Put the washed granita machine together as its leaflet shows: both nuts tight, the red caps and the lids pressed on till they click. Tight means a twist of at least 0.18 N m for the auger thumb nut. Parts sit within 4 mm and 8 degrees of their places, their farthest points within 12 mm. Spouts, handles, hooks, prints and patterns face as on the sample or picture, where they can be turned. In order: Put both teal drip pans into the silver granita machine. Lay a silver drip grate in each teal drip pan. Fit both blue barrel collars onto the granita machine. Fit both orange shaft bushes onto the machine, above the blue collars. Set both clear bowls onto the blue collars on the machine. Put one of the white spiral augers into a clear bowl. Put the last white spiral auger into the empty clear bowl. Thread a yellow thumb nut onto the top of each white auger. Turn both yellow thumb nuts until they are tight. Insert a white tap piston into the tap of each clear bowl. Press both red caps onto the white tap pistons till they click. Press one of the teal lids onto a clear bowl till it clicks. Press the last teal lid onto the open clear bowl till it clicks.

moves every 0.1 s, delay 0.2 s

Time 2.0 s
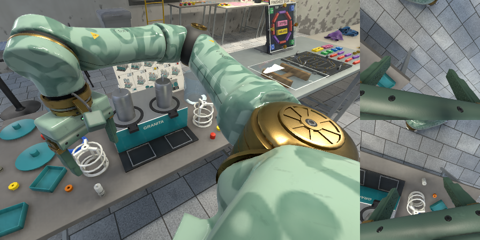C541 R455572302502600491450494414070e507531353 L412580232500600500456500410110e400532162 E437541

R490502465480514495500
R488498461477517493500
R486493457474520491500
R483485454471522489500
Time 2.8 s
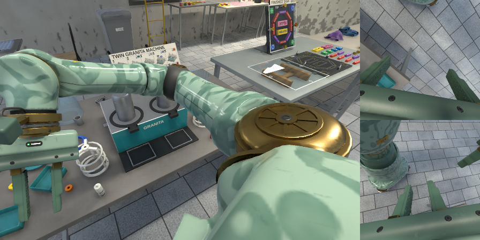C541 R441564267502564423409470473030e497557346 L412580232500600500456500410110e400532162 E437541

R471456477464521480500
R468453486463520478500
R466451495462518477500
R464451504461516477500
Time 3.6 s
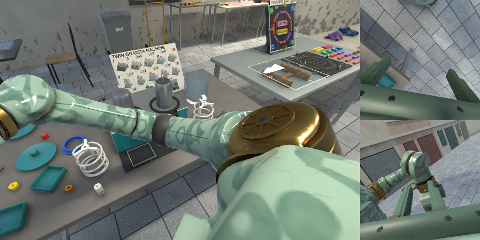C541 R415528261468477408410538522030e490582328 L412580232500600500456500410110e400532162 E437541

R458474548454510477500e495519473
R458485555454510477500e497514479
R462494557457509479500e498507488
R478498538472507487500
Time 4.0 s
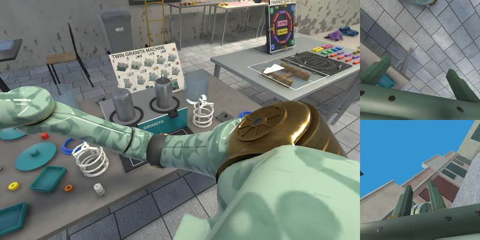C541 R396515279442443442433574495030e488589318 L412580232500600500456500410110e400532162 E437541

R493499513
R500499501498501500500
hold
R500499500
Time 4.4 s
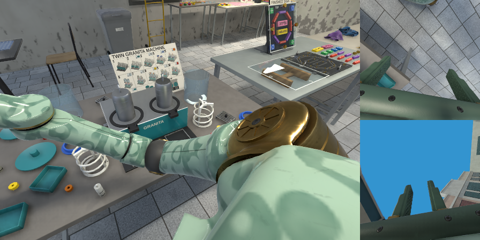C541 R388515292429439466445579474030e488590317 L412580232500600500456500410110e400532162 E437541

R498500505497501498500
R485510528481504490500
R471523552463508482500
R467540563455510478500
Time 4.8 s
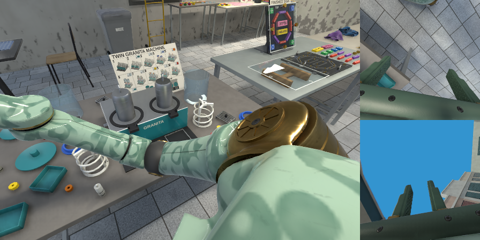C541 R387516295427439470447579470030e488589318 L412580232500600500456500410110e400532162 E437541

R470556561455512475500
R475573552457512471500
R481586542459511468500
R490592526463510467500
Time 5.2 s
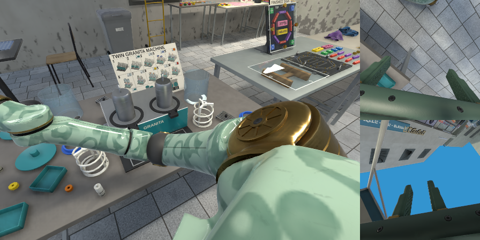C541 R373536320408464515464561429030e489586323 L412580232500600500456500410110e400532162 E437541

R498594513467508465500
R507588500472505466500e496503493
R514580492475503468500e496502492
R518569487479502471500e496503491
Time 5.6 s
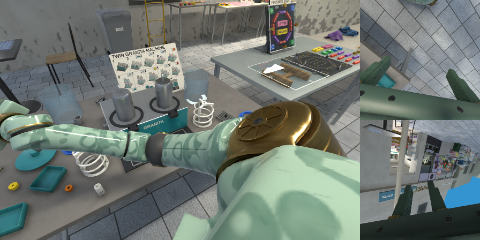C541 R370575329408524531477532408030e488587320 L412580232500600500456500410110e400532162 E437541

R520559484483501474500e495503491
R522549482486499476500
R522541483488499479500
R521535485490499481500
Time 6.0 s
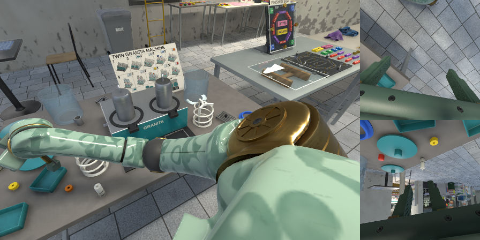C541 R377604323427566519485512402030e487589317 L412580232500600500456500410110e400532162 E437541

R519531487491499483500
R514526491494499487500
R509523496497500491500
R504514499498501495500
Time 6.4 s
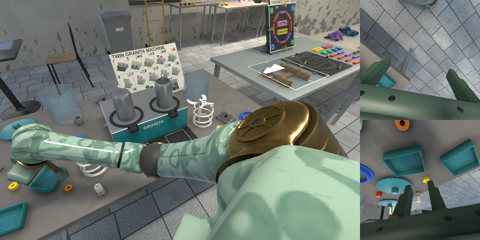C541 R386619317447585507489501401030e486590313 L412580232500600500456500410110e400532162 E437541

hold
hold
hold
hold
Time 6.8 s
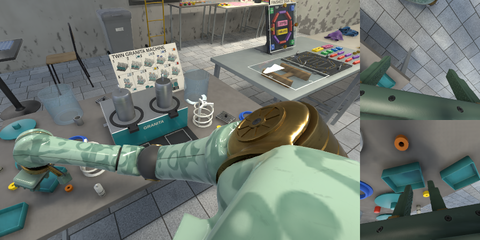C541 R387624316453588505488499401030e485589313 L412580232500600500456500410110e400532162 E437541

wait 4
R498502498
R495505497
R493509498
R492512499500499501500
R491515500
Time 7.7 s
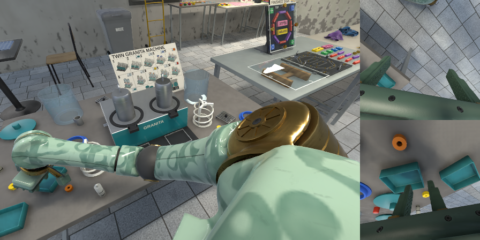C541 R385625315453588505488499401030e483589312 L412580232500600500456500410110e400532162 E437541

R491517500
R492516500
R494514500
R496508500
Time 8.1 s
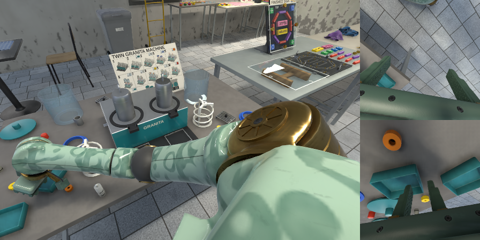C541 R381632315452588504489499401030e480587309 L412580232500600500456500410110e400532162 E437541

R498503500
hold
R501500500
R501500500500500500470
